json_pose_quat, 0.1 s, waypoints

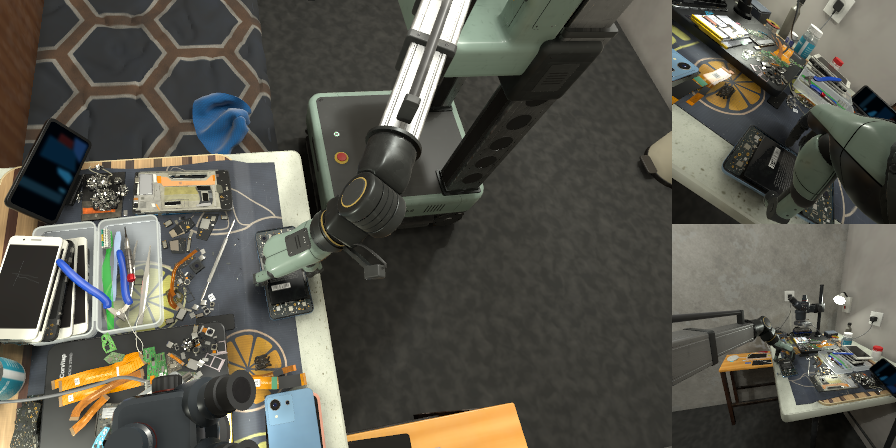R 480 603 10, 0 0 -100, 100 7 0, 43, tips 15 7 120, 15 88 121, 6 44 69, -10 41 61. Camera 540 828 725, -20 -40 -90, -97 17 14
{"arm": {"position": [0.480, 0.603, 0.010], "rotation": [0.001, -0.681, -0.732, 0.000], "gripper": 0.043, "thumb": [0.015, 0.007, 0.120], "index": [0.015, 0.088, 0.121], "middle": [0.006, 0.044, 0.069], "ring": [-0.010, 0.041, 0.061]}}

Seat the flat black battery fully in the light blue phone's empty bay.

{"arm": {"position": [0.454, 0.595, 0.015], "gripper": 0.062, "thumb": [0.016, -0.008, 0.125], "index": [0.015, 0.101, 0.125], "middle": [0.006, 0.044, 0.074], "ring": [-0.010, 0.040, 0.066]}}
